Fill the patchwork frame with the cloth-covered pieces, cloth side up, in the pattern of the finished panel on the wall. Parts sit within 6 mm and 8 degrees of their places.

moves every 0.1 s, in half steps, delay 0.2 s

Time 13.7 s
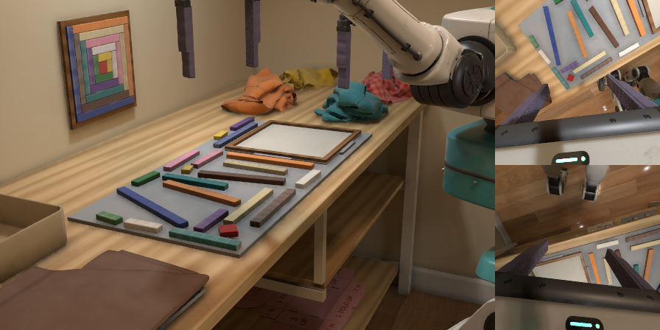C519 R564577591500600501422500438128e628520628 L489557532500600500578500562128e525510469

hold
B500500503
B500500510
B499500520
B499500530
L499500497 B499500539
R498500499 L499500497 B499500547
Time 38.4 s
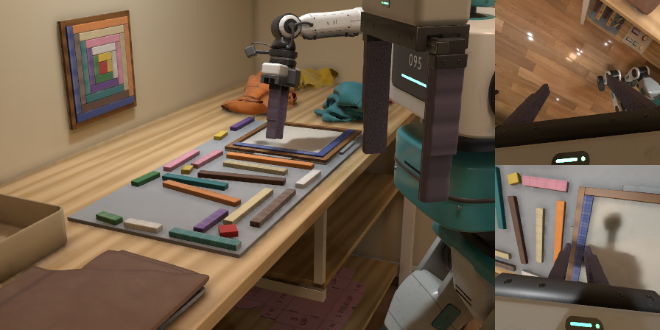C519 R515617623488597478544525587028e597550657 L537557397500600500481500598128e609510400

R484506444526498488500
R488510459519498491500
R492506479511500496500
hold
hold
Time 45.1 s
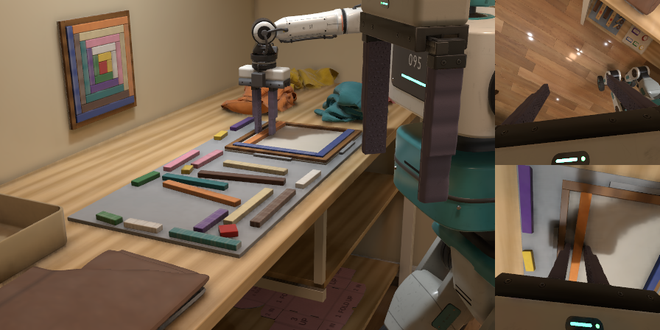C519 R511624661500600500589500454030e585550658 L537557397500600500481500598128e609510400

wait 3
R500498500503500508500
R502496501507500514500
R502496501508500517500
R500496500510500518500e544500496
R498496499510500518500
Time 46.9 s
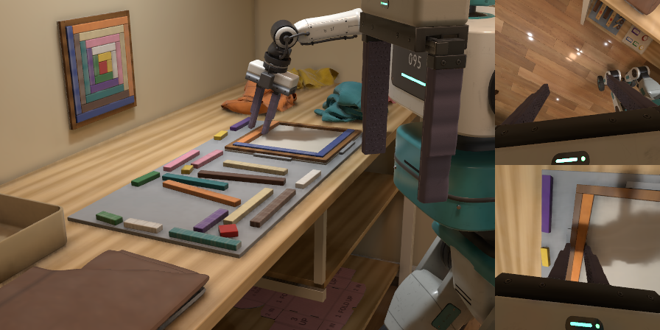C519 R506623663474596513585529456030e598549657 L537557397500600500481500598128e609510399

hold
hold
R505498498
R511494496
R512480492
R509468491500498500500
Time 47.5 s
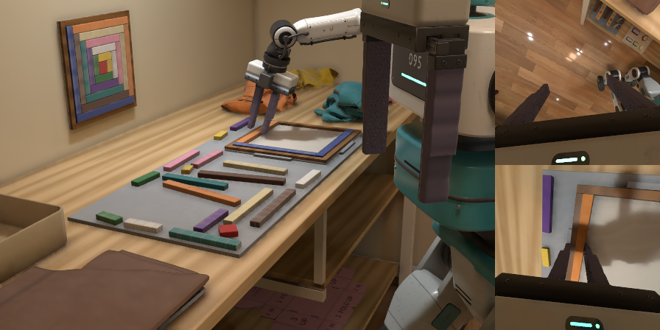C519 R506623663474596513585529456030e598549657 L537557397500600500481500598128e609510399

R499472473499490497500
R487482452497482497500
R477490430498472495500
R473492415499466493500
R469492409499464493500e446514508
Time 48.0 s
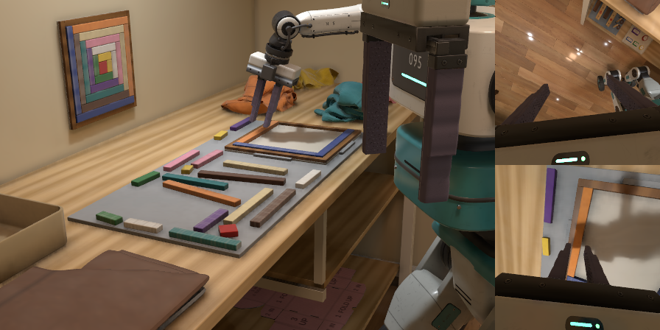C519 R506617657474596510588528462030e598548657 L537557397500600500481500598128e609510399

R469494409497464492500e438520507
R469496409497464492500
R470498407499466493500
R472498408499466493500
R471498410499464493500
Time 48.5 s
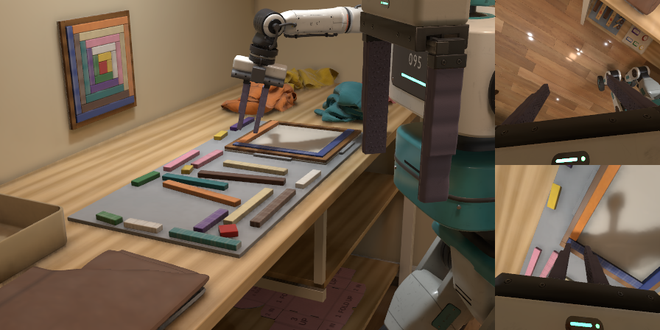C519 R498615632479598501598521494030e582552658 L537557397500600500481500598128e609510400

R469498409502464492500
R469500409502464492500
R469500409501464494500
R471502410503464495500
R471504410503466495500
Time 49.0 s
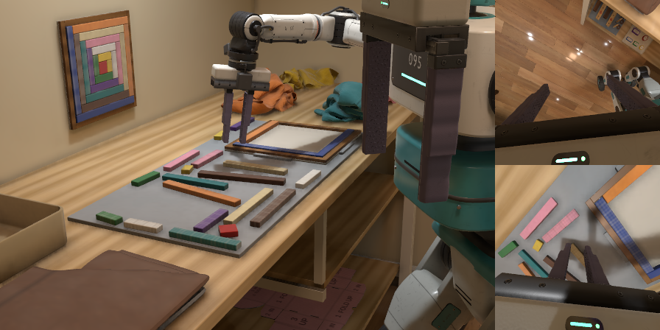C519 R490614607487599496595513528030e558556654 L537557397500600500481500598128e609510400

R469504409503466495500
R469504409503464495500e419506441
R471504410504464495500e423500434
R471506410504466495500
R472508412504466495500
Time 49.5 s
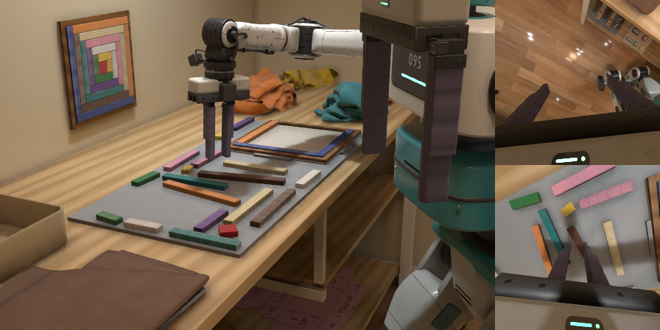C519 R481615581495600496581506559030e534561640 L537557397500600500481500598128e609510400

R474508427503472497500
R481506445503480499500
R491504472500488500500
R497502492500496500500
hold
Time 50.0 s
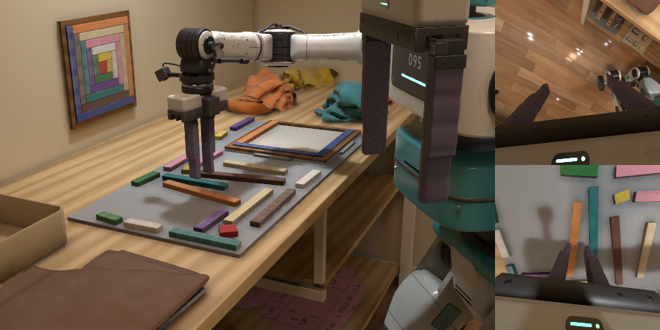C519 R475617560500600500561500579030e517561621 L537557397500600500481500598128e609510400

hold
R497522501
R497544501
R497542501
R497526501
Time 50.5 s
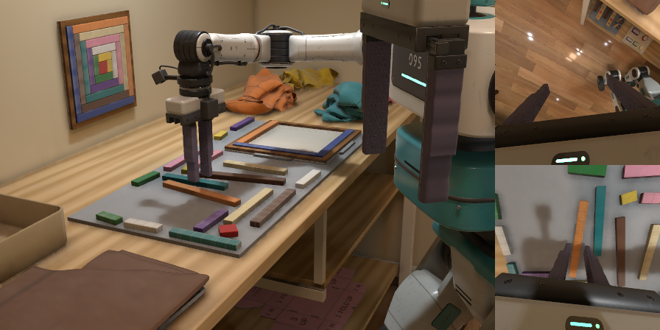C519 R474619559500600500560500580030e517562620 L537557397500600500481500598128e609510400

R500512500
R500504500
hold
R500500500500502500484
hold
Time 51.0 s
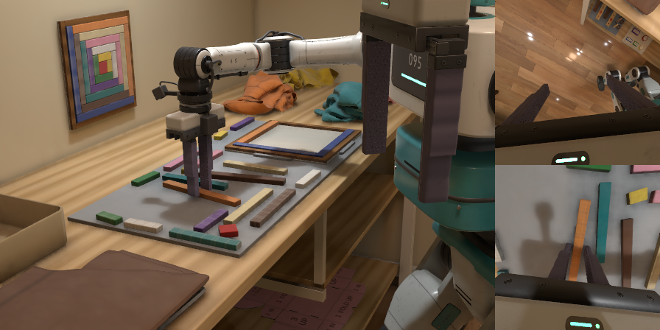C519 R474625559500600500560500580030e517565620 L537557397500600500481500598128e609510400

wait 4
R500500500500500500491
hold
hold
R500482500
R503462503
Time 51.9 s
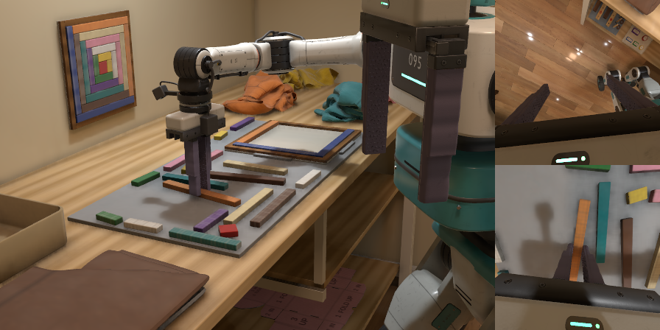C519 R474625559500600500561500580020e517565620 L537557397500600500481500598128e609510400

R512460521500498500500
R525470542
R539478564500496500500
R551482581500496500500
R555490587500496500500
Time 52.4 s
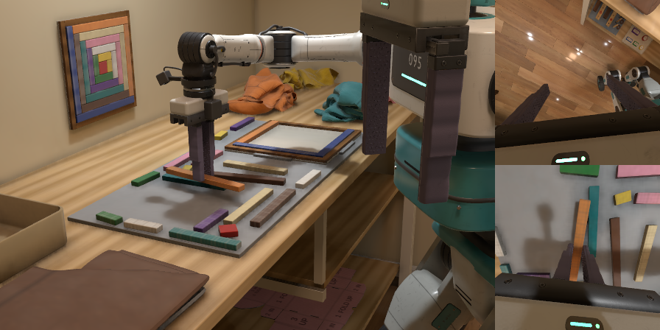C519 R476618564500600500560500580020e520562625 L537557397500600500481500598128e609510400

R554494589501496498500
R556496589501496498500
R556496589501496498500
R554498589501496498500
R554498589501496498500
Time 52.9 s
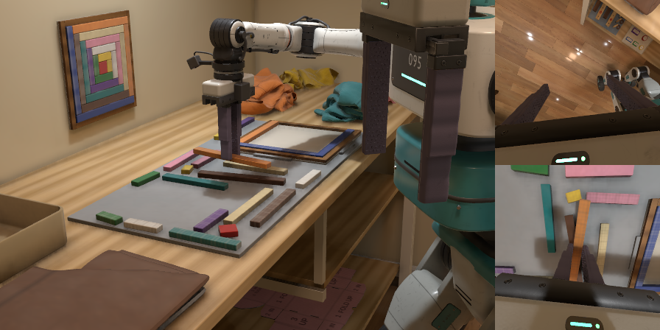C519 R491615587499600500557501582020e540560645 L537557397500600500481500598128e609510400

R554498589501496498500
R554500589501496498500
R554500589500496500500
R554500589500496500500e602480514
R554502589e599486506
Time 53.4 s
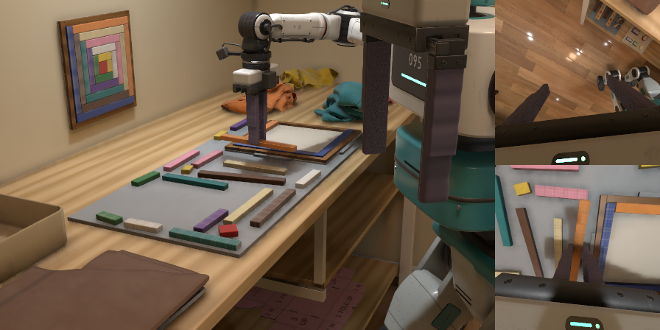C519 R506615612500600500553501585020e567555657 L537557397500600500481500598128e609510400

R554502589501496498500e589488499
R554502589e587488494
R554504589500496500500e578486488
R554504589502496501500e571488484
R554504589502496501500e563492483
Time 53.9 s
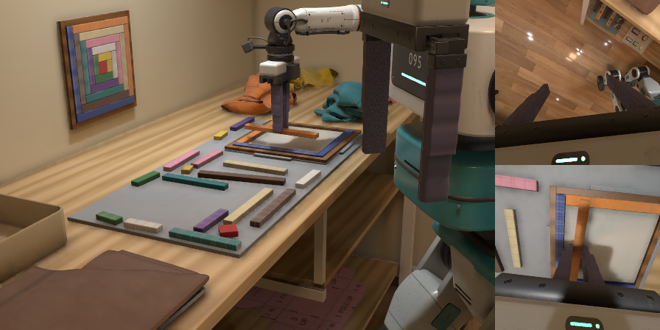C519 R521615637500600499550501586020e594550658 L537557397500600500481500598128e609510399

R556506589501496498500e559496483
R553508586501496498500e547496484
R543508570502496501500e530498487
R531506552e522498490
R516502527e513500495
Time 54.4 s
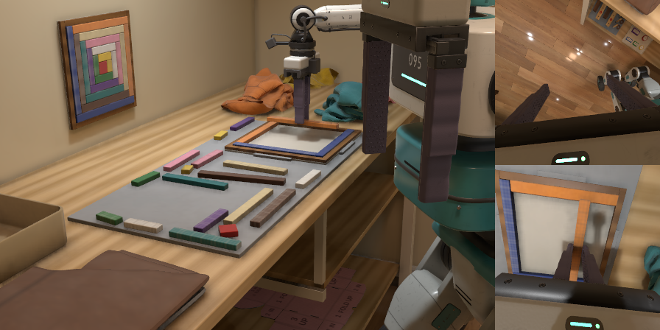C519 R536617661500600499547501588020e611548653 L537557397500600500481500598128e609510400

R505500509
hold
hold
hold
hold
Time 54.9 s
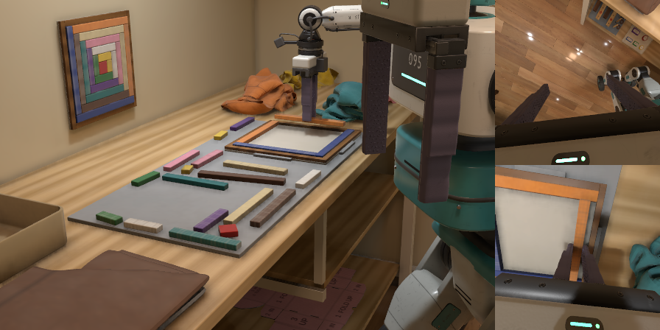C519 R541618669499600500546501589020e614548652 L537557397500600500481500598128e609510399

hold
R498500499
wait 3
R502514496498498495500
R500526496496498489500
R496520500
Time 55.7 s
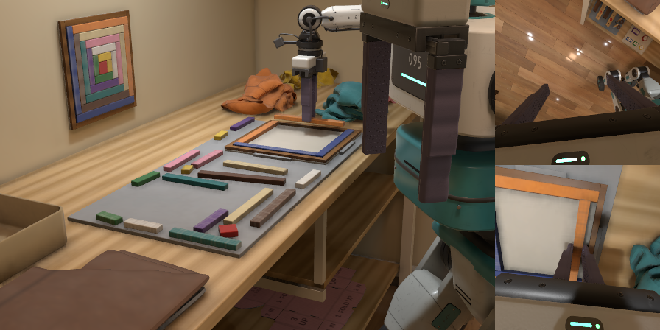C519 R540618669499600500546501589020e614548652 L537557397500600500481500598128e609510399

R492508503
R497510503502500505500
R499518502505500509510
R500514500
R501506498501500503500
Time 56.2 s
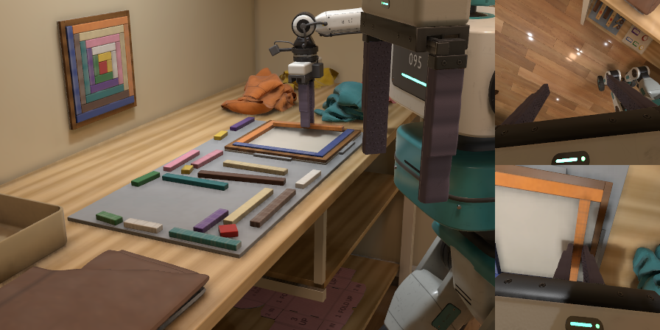C519 R540622668503600498545500589020e611548653 L537557396500600500481500598128e609510399

hold
hold
hold
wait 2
R500498500506500496500
R500498500515500491500
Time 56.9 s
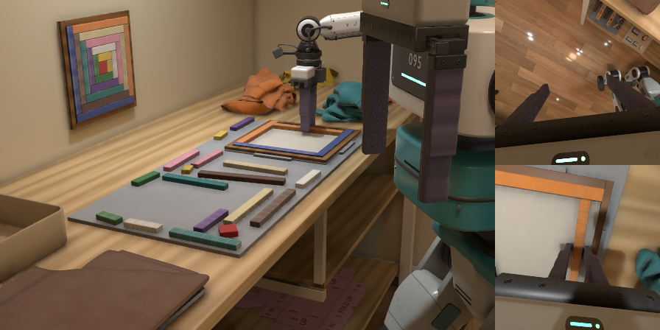C519 R540624668500600500545500589030e613548652 L537557397500600500481500598128e609510399

R500498500518500490500
R500496500517500492500
R502496501517500492500e482500505
R502496501518500490500
R500496500518500490500
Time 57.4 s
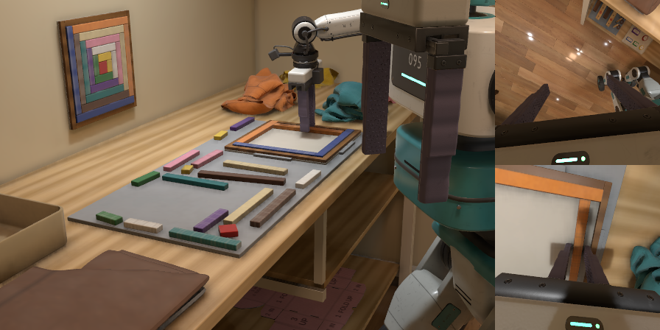C519 R540624668506599512545487588030e610546653 L537557397500600500481500598128e609510399

R503498503515500491500
R508498517509500495500
R512500526
R512500526
R510500518
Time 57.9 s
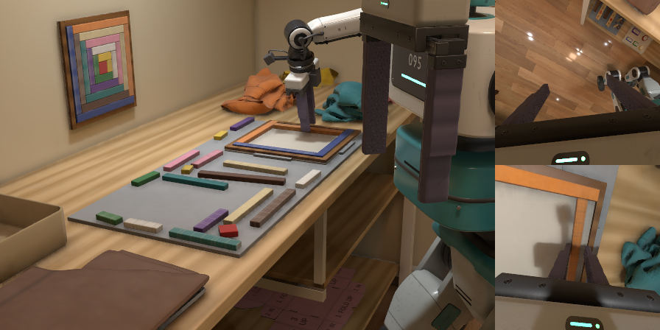C519 R541623670513596526543471585030e606545655 L537557397500600500481500598128e609510400

R505500509
hold
hold
R498498495
R496494489
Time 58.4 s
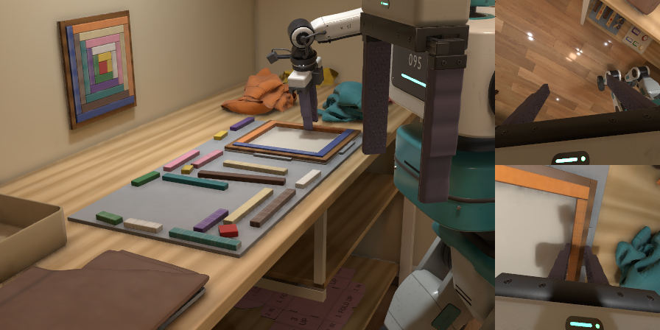C519 R543623674513596526543471585030e608544654 L537557397500600500481500598128e609510400

R492480488
R491468485
R484472468497498501500
R473482448495498502500e479512508
R461488423495496502500e466516513
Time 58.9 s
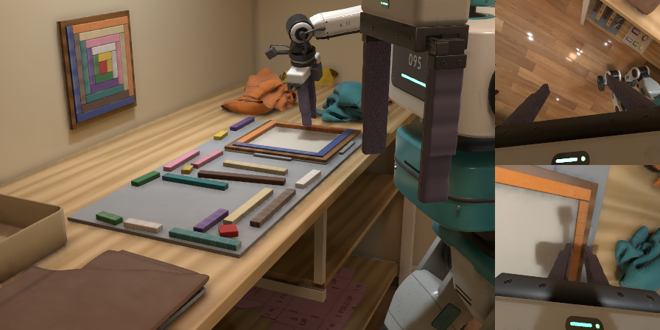C519 R541619671513596526543471585030e607544654 L537557397500600500481500598128e609510400

R452492408492496503500e449516514
R449494400492496503500e442514515
R449494400491496505500e431520512
R449496400489494504500
R449498400489494504500
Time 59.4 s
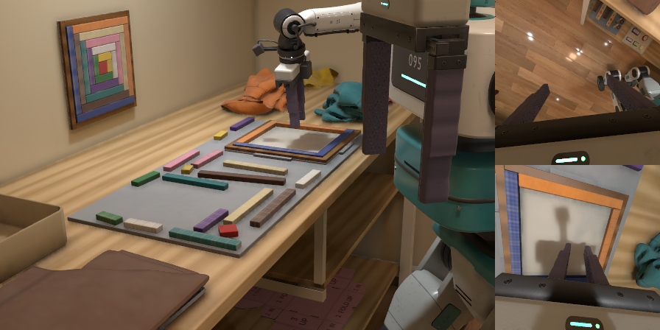C519 R530615650509597521541477588030e596547657 L537557397500600500481500598128e609510400

R449500400490496502500
R449500400490496502500
R449502400489496504500
R448504401491494505500
R448504401491494505500
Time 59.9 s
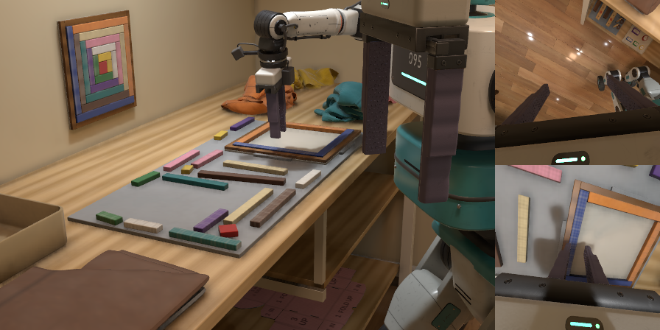C519 R516614622506599513537486592030e573553658 L537557397500600500481500598128e609510399

R447506399489496504500
R447508399489496504500
R449508404489496504500
R460508420492496503500
R472508441494496504500
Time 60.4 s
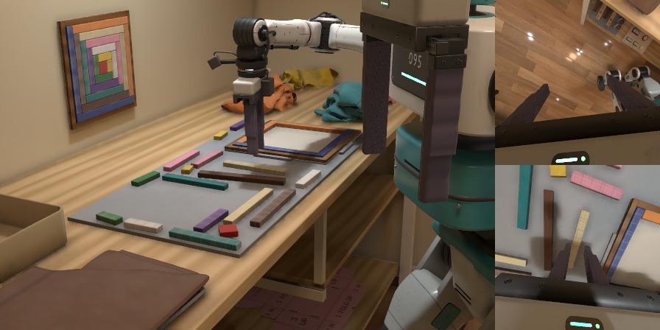C519 R502616594502600504533495594030e547559649 L537557397500600500481500598128e609510399

R484506468
hold
hold
hold
hold
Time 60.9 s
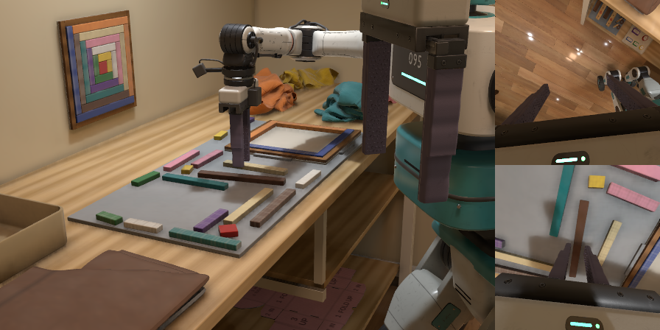C519 R495617580500600500531500595030e536562642 L537557397500600500481500598128e609510399

hold
hold
R501500503
hold
hold
hold
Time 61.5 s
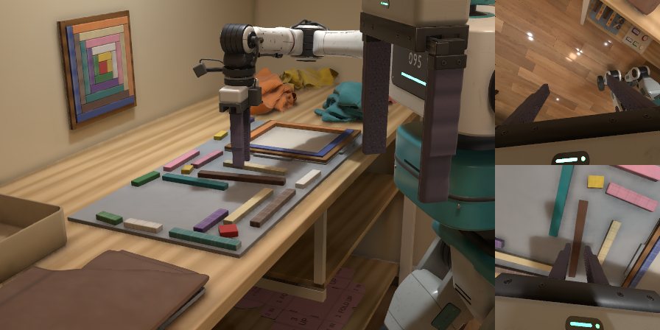C519 R495617581500600500531500595030e537562642 L537557397500600500481500598128e609510399

R499522497
R497542497
R496540498
R498526499
R500514500500500500500
hold
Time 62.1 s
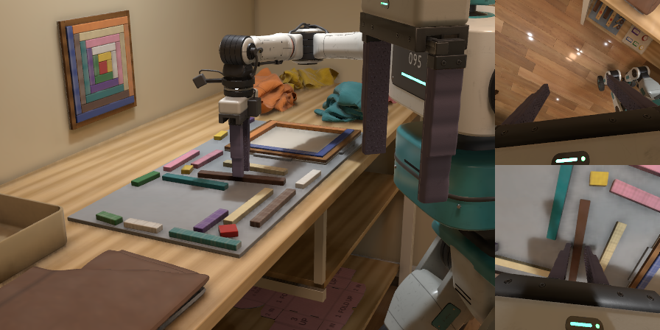C519 R495624580500600500531500595030e537564642 L537557397500600500481500598128e609510399

hold
R500498500500500500484
hold
hold
hold
hold
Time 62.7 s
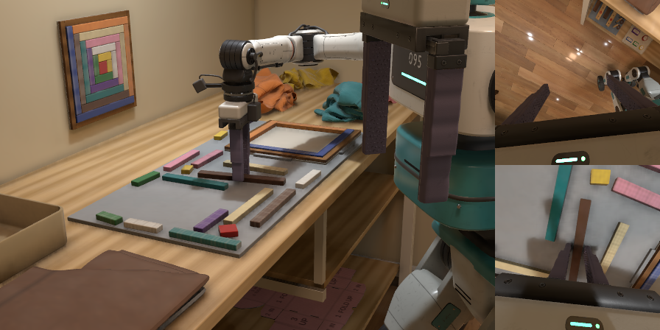C519 R495625580500600500531500595020e537565642 L537557397500600500481500598128e609510399

R500500500500500500491
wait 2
R500482500
R501464503500498500500
R511462514500490500500
R525470527500482500500
R534476540500474500500
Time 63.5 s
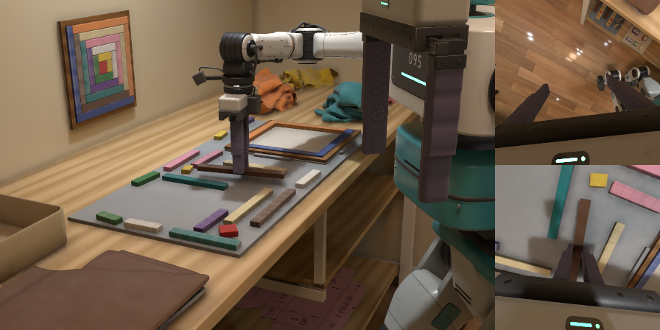C519 R495620581500600500529500596020e537563642 L537557397500600500481500598128e609510399

R541480550501466498500
R545486551501464498500
R545492551500464500500
R546496554498464499500
R546498554499464497500
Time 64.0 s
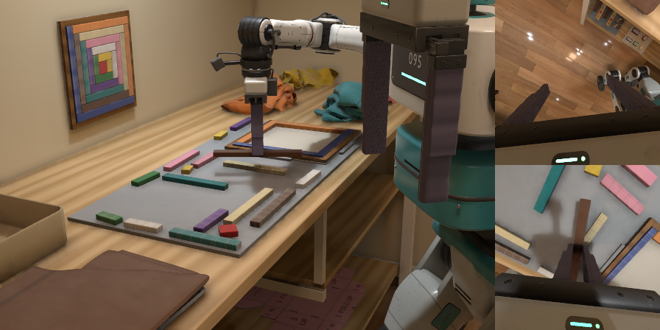C519 R506615593500600500501500600020e550559651 L537557397500600500481500598128e609510399

R545498551501464498500
R543498550500464500500e578484518
R545498551500464500500e581484511
R546498552500464500500e585482506
R546500554500464500500e581484500
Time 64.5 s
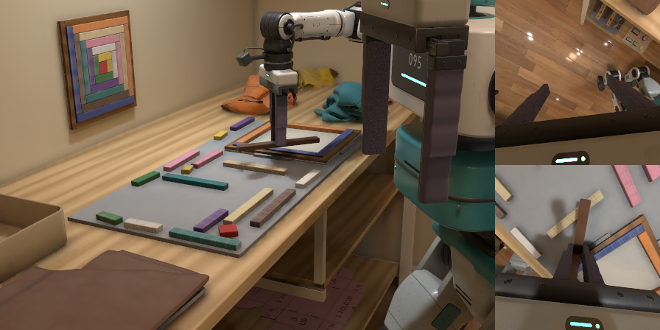C519 R518615607500600499467500594020e572553658 L537557397500600500481500598128e609510399

R544502553501464498500e580486497
R545504551501464498500
R546504552500464500500
R544502553500464500500
R544504553500464500500
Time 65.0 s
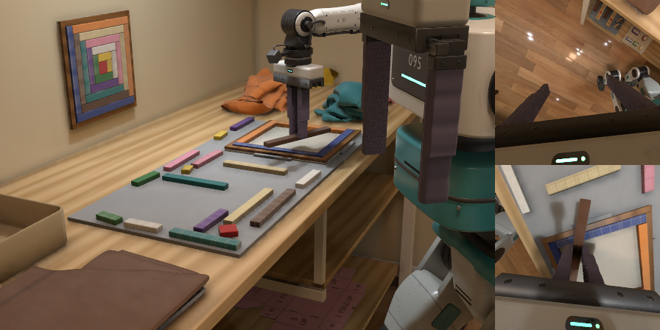C519 R531615622500600500437501577020e595548657 L537557397500600500481500598128e609510400

R544506553500464500500
R543508550503464499500e561502477
R535508543503470499500
R527506532500478500500
R517504516500488500500
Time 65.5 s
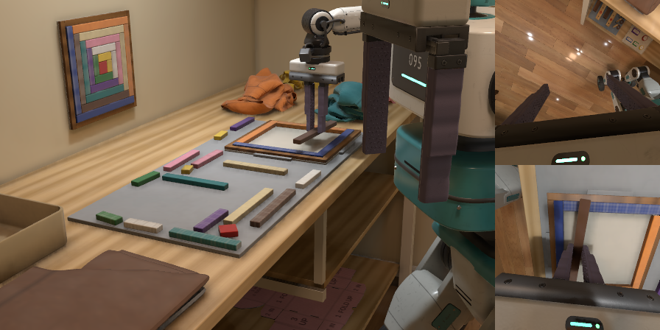C519 R543617636500600500415500552020e615546651 L537557397500600500481500598128e609510400

hold
hold
hold
hold
R499516502503500497500
